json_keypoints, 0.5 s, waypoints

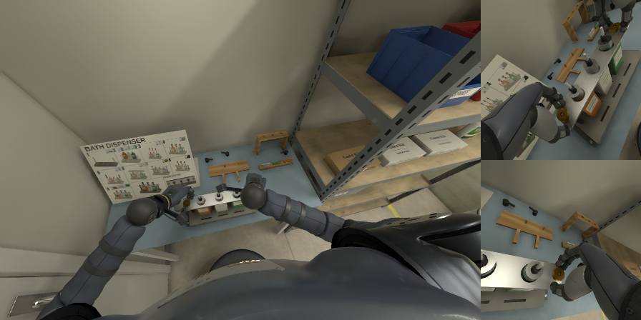R 387 -122 137, 0 0 -100, 91 -41 0, 32, tips 15 23 125, 24 71 126, 6 71 125, -10 40 66, -21 39 60. L 393 140 138, 0 0 -100, -86 51 0, 38, tips 15 -21 124, 24 -73 126, 7 -74 125, -10 -40 66, -21 -39 60. Base. Camera 120 -16 764, 56 -13 -82, -23 -97 0
{"right": {"points": [386.4, -121.9, 257.4, 362.8, -111.1, 137.4, 410.4, -132.5, 137.4], "thumb": [15.3, 23.4, 124.5], "index": [23.6, 70.6, 125.7], "middle": [6.4, 70.5, 125.5], "ring": [-9.8, 40.3, 66.4], "little": [-21.1, 39.5, 59.8]}, "left": {"points": [393.4, 140.9, 258.1, 368.6, 155.2, 138.0, 418.2, 125.5, 138.2], "thumb": [15.0, -20.7, 123.9], "index": [23.5, -73.5, 125.5], "middle": [6.6, -73.5, 125.0], "ring": [-9.7, -39.9, 66.2], "little": [-21.4, -38.8, 59.7]}, "base": [0.0, 0.0, 0.000]}

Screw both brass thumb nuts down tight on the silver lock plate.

{"right": {"points": [385.3, -121.9, 257.3, 373.2, -119.6, 137.2, 398.5, -124.4, 137.3], "thumb": [16.1, 44.8, 119.5], "index": [22.7, 58.0, 122.9], "middle": [6.4, 58.4, 122.7], "ring": [-9.8, 40.3, 63.5], "little": [-20.7, 39.0, 57.6]}, "left": {"points": [393.3, 140.1, 258.1, 368.4, 154.5, 138.0, 418.1, 124.7, 138.2], "thumb": [15.1, -20.5, 123.9], "index": [23.5, -73.6, 125.5], "middle": [6.5, -73.6, 125.0], "ring": [-9.8, -39.9, 66.2], "little": [-21.2, -38.8, 59.7]}}
